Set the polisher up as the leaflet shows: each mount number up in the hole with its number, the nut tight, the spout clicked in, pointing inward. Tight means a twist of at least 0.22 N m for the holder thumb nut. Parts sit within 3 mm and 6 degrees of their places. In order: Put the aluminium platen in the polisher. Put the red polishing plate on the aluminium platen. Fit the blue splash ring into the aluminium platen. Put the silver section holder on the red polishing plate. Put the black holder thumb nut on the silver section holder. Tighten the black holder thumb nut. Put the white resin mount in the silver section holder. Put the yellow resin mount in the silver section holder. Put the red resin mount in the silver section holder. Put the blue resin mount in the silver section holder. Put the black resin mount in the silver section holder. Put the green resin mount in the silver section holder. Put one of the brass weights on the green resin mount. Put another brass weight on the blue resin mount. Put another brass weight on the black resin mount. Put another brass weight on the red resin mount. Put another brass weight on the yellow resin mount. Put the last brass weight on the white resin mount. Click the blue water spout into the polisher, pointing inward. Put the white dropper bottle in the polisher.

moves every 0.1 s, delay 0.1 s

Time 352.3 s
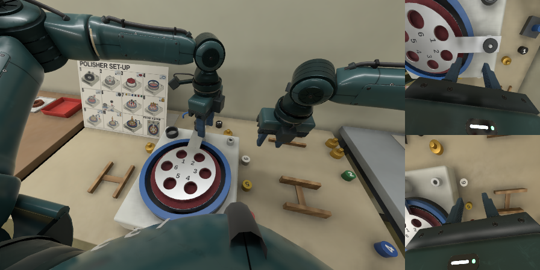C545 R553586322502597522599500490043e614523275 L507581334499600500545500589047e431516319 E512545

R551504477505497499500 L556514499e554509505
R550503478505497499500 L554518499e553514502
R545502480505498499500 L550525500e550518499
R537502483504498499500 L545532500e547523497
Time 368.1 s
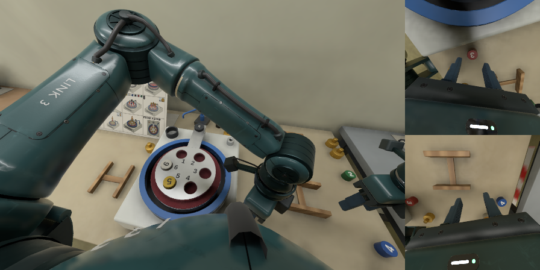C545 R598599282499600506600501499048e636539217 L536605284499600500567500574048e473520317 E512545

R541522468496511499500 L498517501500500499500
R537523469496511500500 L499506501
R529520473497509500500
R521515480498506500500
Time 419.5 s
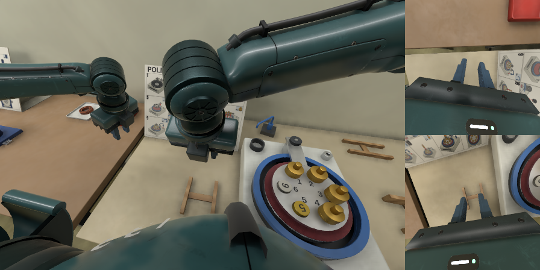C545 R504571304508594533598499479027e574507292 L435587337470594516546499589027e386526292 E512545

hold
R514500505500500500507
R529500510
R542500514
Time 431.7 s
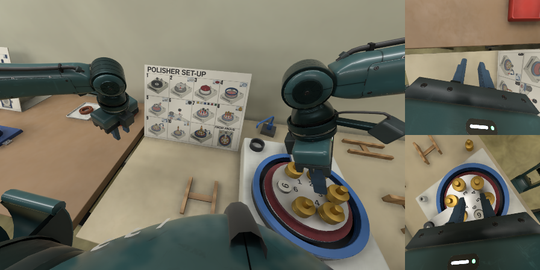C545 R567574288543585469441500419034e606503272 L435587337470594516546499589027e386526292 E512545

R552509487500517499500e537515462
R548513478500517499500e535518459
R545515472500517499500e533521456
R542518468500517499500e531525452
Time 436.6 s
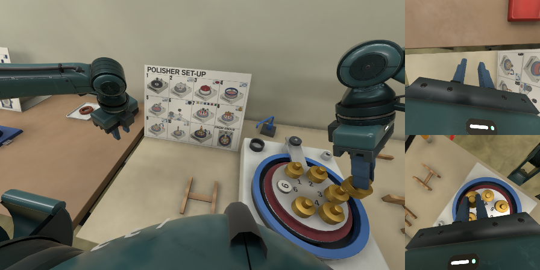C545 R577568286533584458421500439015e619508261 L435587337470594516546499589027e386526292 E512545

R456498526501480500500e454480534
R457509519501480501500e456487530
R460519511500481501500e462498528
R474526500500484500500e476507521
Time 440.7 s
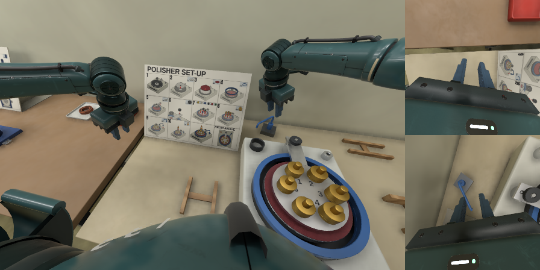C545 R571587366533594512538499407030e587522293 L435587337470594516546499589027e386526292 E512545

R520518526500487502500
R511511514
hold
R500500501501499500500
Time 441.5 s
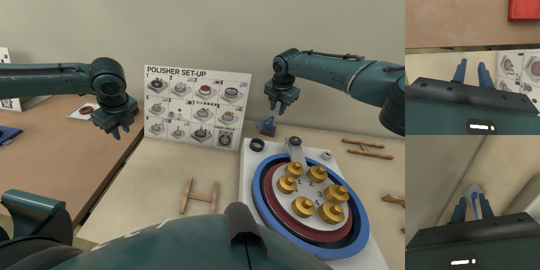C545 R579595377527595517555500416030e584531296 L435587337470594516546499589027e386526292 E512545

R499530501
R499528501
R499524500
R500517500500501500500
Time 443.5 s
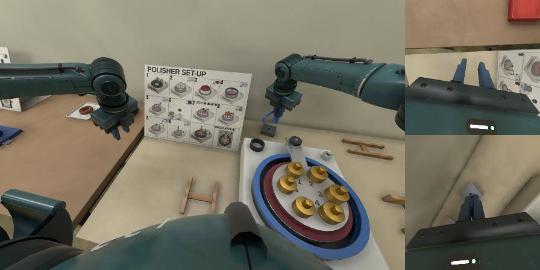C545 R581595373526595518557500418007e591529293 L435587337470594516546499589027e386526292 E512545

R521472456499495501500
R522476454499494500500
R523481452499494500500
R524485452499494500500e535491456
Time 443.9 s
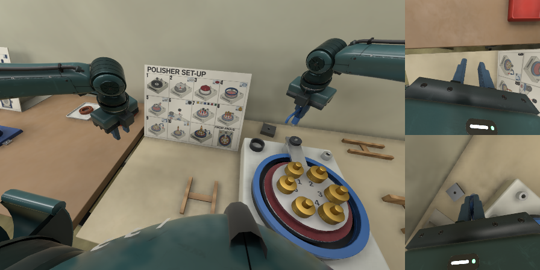C545 R590583355524595520563500422007e610519278 L435587337470594516546499589027e386526292 E512545

R524491451499494500500e533496453
R523497451499494500500e530502452
R521505456499495500500
R517511465499496500500
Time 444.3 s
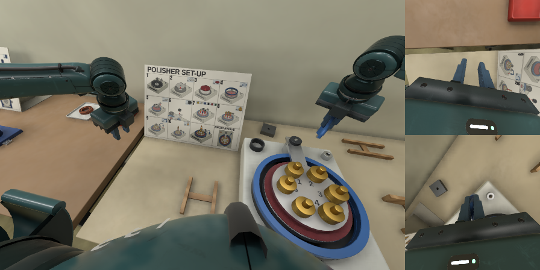C545 R599579335522595522570500428007e624517258 L435587337470594516546499589027e386526292 E512545

R510509480
hold
hold
R500500500
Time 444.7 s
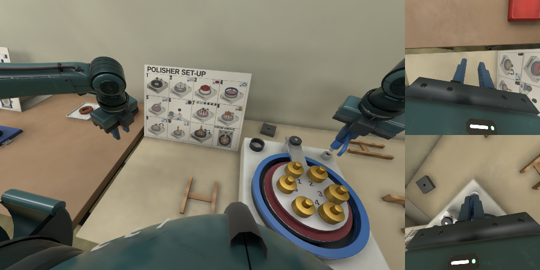C545 R604581325521595522572500431007e630520248 L435587337470594516546499589027e386526292 E512545

R500501500
R501506499500499500500
R501511499
R501512500
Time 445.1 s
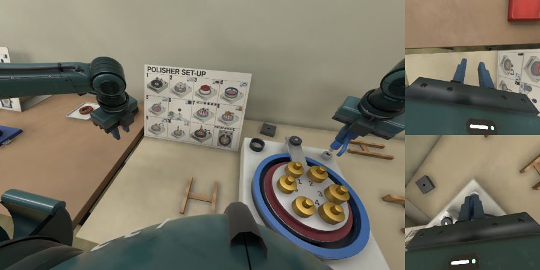C545 R604582325521595522573500431007e630521248 L435587337470594516546499589027e386526292 E512545

R501511500
R500512500
R500513500
R500509500
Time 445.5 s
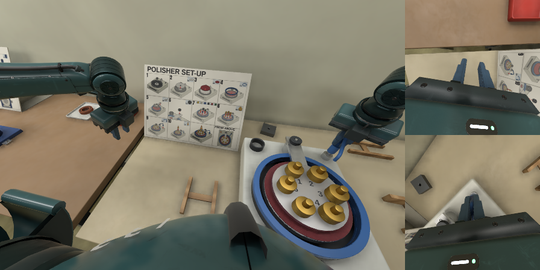C545 R604587325521595522573500431007e630523249 L435587337470594516546499589027e386526292 E512545

hold
hold
R500504500
R500508500
R500512500
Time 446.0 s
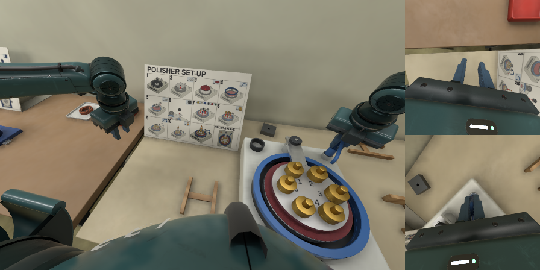C545 R604590325521595522573500431007e630523249 L435587337470594516546499589027e386526292 E512545

R500516500
hold
hold
hold
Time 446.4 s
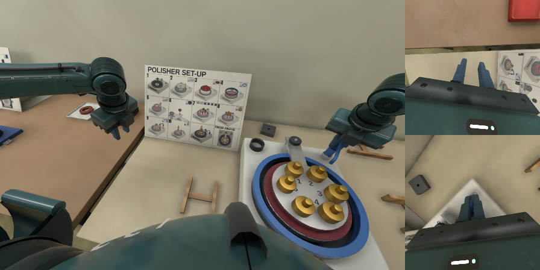C545 R605590326522595523573500431007e631524250 L435587337470594517546499589027e386526293 E512545

R500509500
R500503500e500497499
R500501500
R499499499500500500500
R499498499
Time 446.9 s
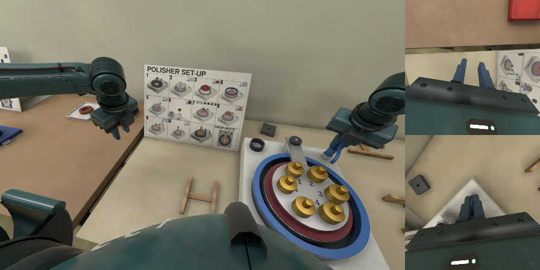C545 R605590325521595522573500431007e630523249 L435587337470594516546499589027e386526292 E512545

hold
hold
R499498499500500500519
hold
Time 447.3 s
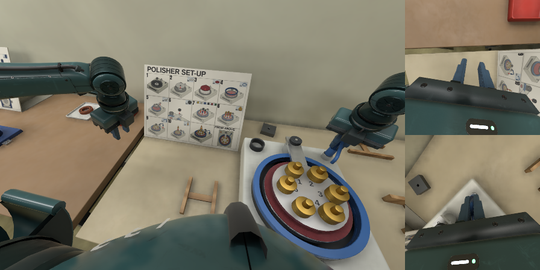C545 R604590325521595522573500431007e630523249 L435587337470594516546499589027e386526292 E512545

hold
hold
R501498501
R500485500
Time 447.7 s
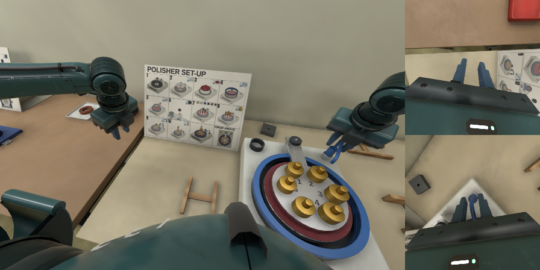C545 R604589325521595522573500431026e630523249 L435587337470594516546499589027e386526292 E512545

R500471500500500500530
R500464500
R502466498
R513475485500502500500
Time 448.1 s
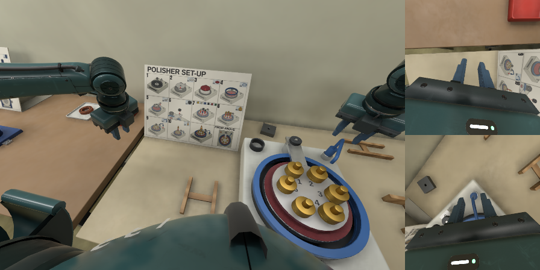C545 R605577325521595523573500431041e630520248 L435587337470594516546499589027e386526292 E512545

R525485470500505500500e510505467
R533495460500507500500
R535501458500507500500
R535505458500507500500
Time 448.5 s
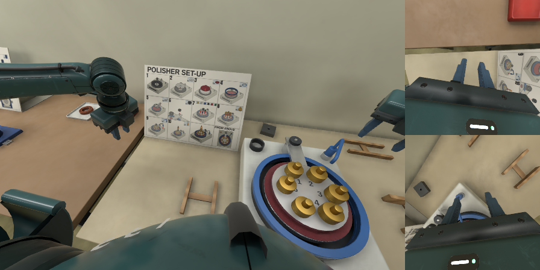C545 R615572312523595521568500426056e634523235 L435587337470594516546499589027e386526292 E512545

R535505458500506499500
R536505457500506499500
R536505457500507499500
R536506457499507499500
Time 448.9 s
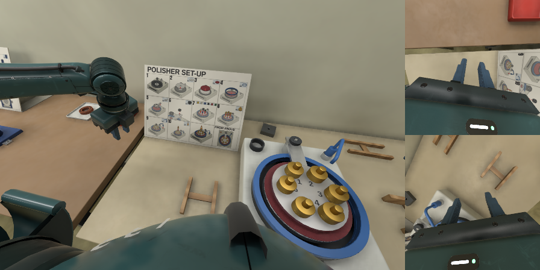C545 R630574294525595520561501420056e636536215 L435587337470594516546499589027e386526292 E512545

R535507457499507499500e490535464
R535508458500507499500e487535468
R536508458500507499500e484533468
R536509458500507500500e483520469
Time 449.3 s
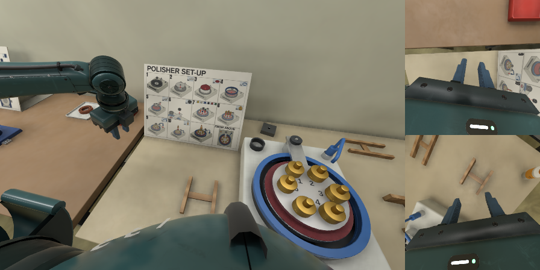C545 R645576276528595517552500415056e632551199 L435586337470594516546499589027e386526292 E512545

R535511458500507500500e483508468
R535511458499506499500e483508470
R535511458499507499500e483511476
R534513459500507499500e483513479
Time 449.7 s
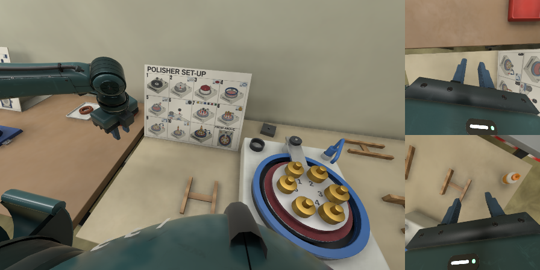C545 R660581259529595514544500410056e625558186 L435587337470594516546499589027e386526292 E512545

R533515459500507499500e484511482
R532518460500506499500e485510484
R531519463500506499500e487507487
R526518469500505499500e490506491
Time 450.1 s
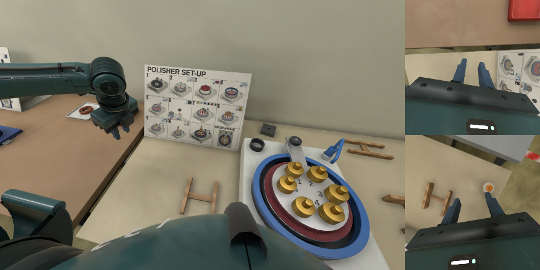C545 R674588242531594512535500406056e618563178 L435587337470594516546499589027e386526292 E512545

R519515477500504499500
R510509488
R503503496500501500500
hold
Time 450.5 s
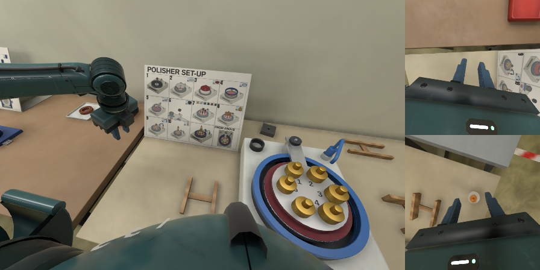C545 R681593233532594511531500405056e615565175 L435587337470594516546499589027e386526292 E512545

hold
hold
R500513500
R499526501
R499533500500501500500e493509497
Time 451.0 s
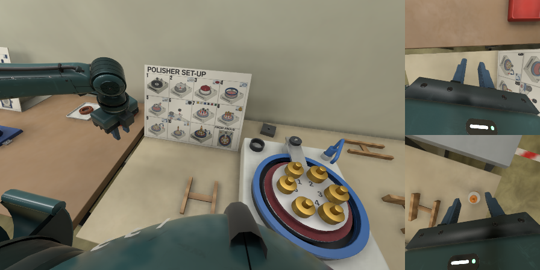C545 R681597233532594510531500405056e614565175 L435587337470594516546499589027e386526292 E512545

R499532500e494509498
R499527500e495508499
R499521500
R499512500
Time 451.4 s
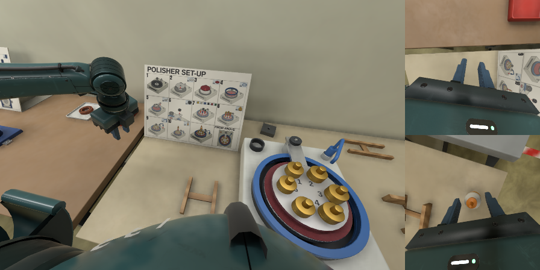C545 R680609234532594510530500405056e612568174 L435587337470594516546499589027e386526292 E512545

hold
hold
R500499500500500500460
R500500500500500500460
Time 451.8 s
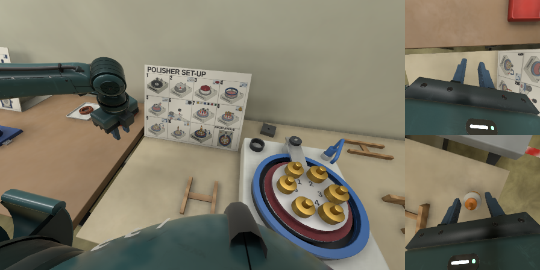C545 R680611234532594510530500405056e611569173 L435587337470594516546499589027e386526292 E512545

R500500500500500500460
R500500500499500500460
R500500500500500500464
hold
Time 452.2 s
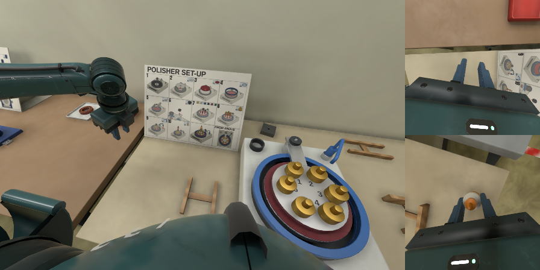C545 R680611234532594510530500405036e611569173 L435587337470594516546499589027e386526292 E512545

R500498500500500500500
R500490500
R498480502
R489470509e504496502
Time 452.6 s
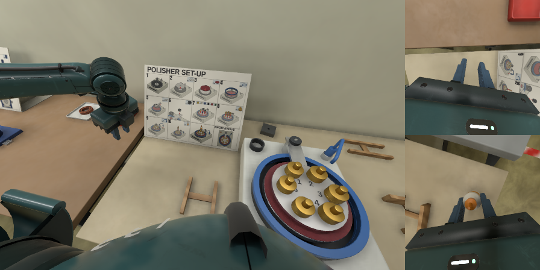C545 R680608233532594510530500405035e612568173 L435587337470594516546499589027e386526292 E512545

R478464518e506497505
R471463524e508495506
R468465526e511493509
R466467528e514485509
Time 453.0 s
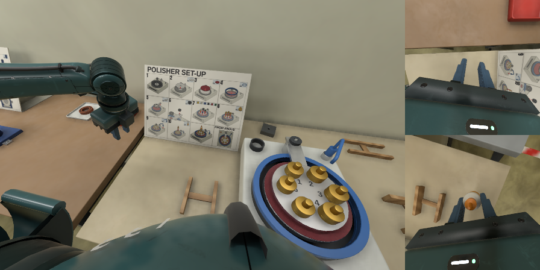C545 R671594241533594510530500405035e614566175 L435587337470594516546499589027e386526292 E512545

R465468529e516474507
R463470530e517465507
R462472530e518469514
R462473531e519473520
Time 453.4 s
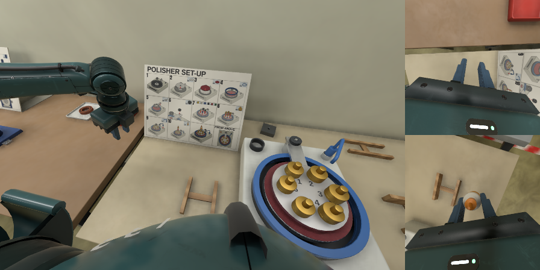C545 R656581253533594510530499405035e620556178 L435587337470594516546499589027e386526292 E512545

R462475531
R461476531
R461477532
R460478533
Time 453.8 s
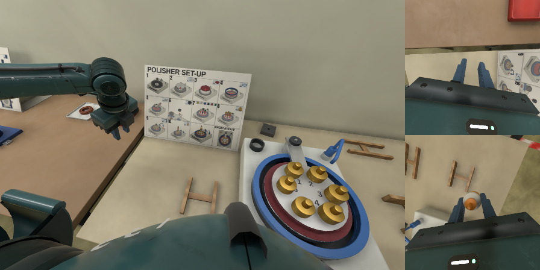C545 R639570266533594510530500405035e628547189 L435587337470594516546499589027e386526292 E512545

R460480533
R460482532
R460483532
R459485533
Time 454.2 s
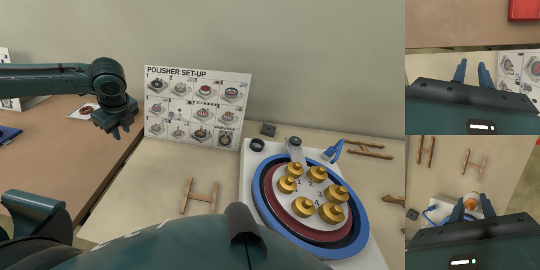C545 R622562280533594510530499405035e635539209 L435587337470594516546499589027e386526292 E512545

R458487534e499472553
R458489534
R458490534e489471550
R457494534e484468547
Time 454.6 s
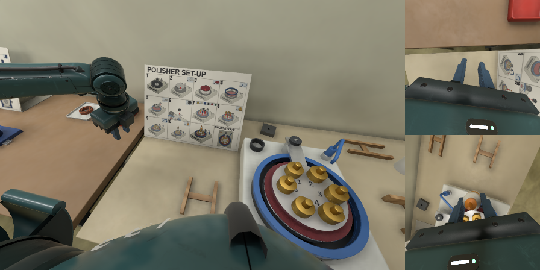C545 R605556294533594510530499405035e635528232 L435587337470594516546499589027e386526292 E512545

R457496534e478463543
R457498534e473461540
R458501535e470469540
R459505535
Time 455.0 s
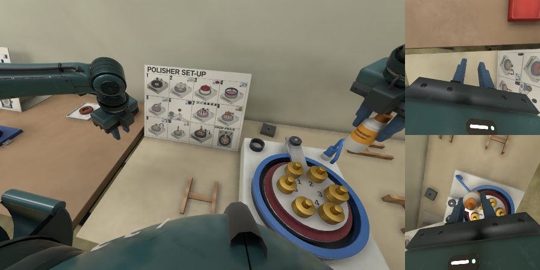C545 R587555308534594509530499404035e626513252 L435587337470594516546499589027e386526292 E512545

R458510534
R459515533
R460519533
R462525531e467504535
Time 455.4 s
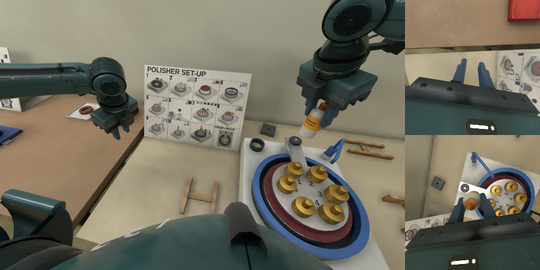C545 R569560322534594509529499404035e612508270 L435587337470594516546499589027e386526292 E512545

R465530529
R470534525
R475537521
R482534516
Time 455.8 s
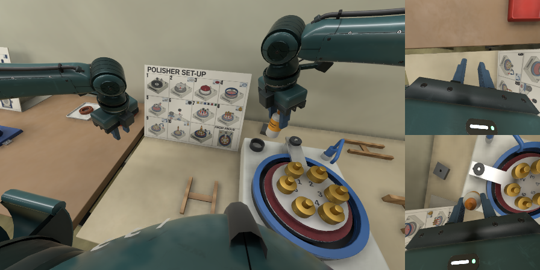C545 R555573334534594509530499404035e598512284 L435587337470594516546499589027e386526292 E512545

R489527510
R495515505
hold
hold
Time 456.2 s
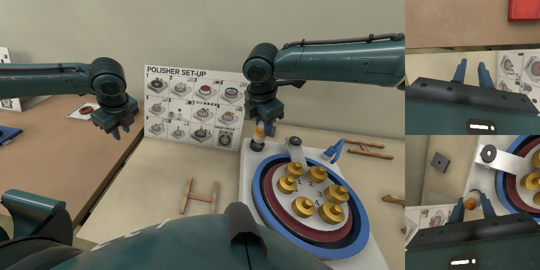C545 R550583337533594510530500405035e593518289 L435587337470594516546499589027e386526292 E512545

hold
R500504498
R500509497
R500510497
R500508499e500500500
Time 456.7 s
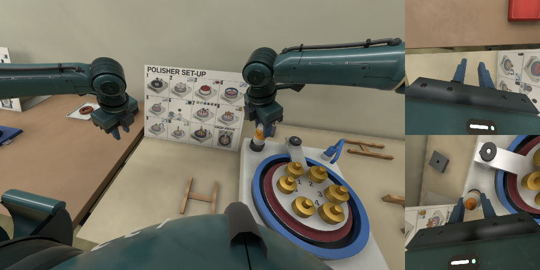C545 R550585337533594510530500405035e593519289 L435587337470594516546499589027e386526292 E512545

R500508500500499500500
R500509500
R500511500
R500511500
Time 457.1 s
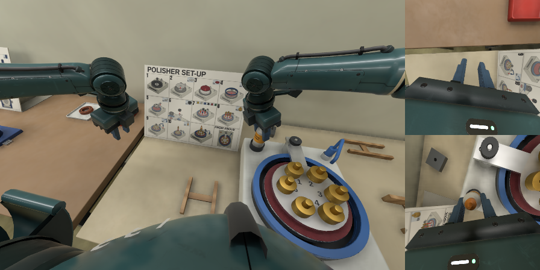C545 R550589336533594510531500405035e593520290 L435587337470594516546499589027e386526292 E512545

R500507500
hold
hold
R500500500500500500515
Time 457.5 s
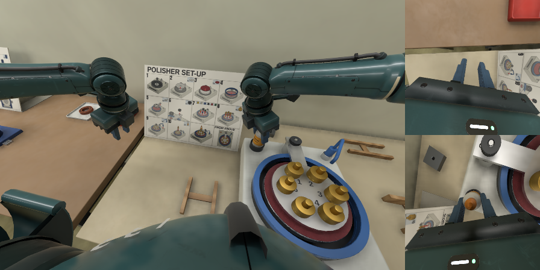C545 R550591336533594510531500405035e593521290 L435587337470594516546499589027e386526292 E512545

hold
hold
hold
R500497500
